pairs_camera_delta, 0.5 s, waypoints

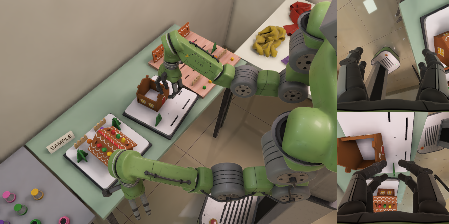R 0 -87 1214, -7 63 77, 82 47 -31, 24, tips 18 -20 147, 18 20 147, -18 20 147, -18 -20 147. L -114 283 974, 0 56 83, -43 -75 51, 126, tips 18 74 147, 18 -74 147, -18 -74 147, -18 74 147. Base. Camera 1100, 0 -56 -83

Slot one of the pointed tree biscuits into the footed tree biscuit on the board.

R: position x=+96 y=-133 z=+121 rotation rx=-10.2 ry=-3.5 rz=+7.8 grip=+1 index index_x=+0 index_y=+0 index_z=+0 middle middle_x=+0 middle_y=+0 middle_z=+0 ring ring_x=+0 ring_y=+0 ring_z=+0 | L: position x=+0 y=-1 z=+0 rotation rx=-0.1 ry=+0.0 rz=+0.0 | base forward=+0 left=+0 turn_left=+0.0
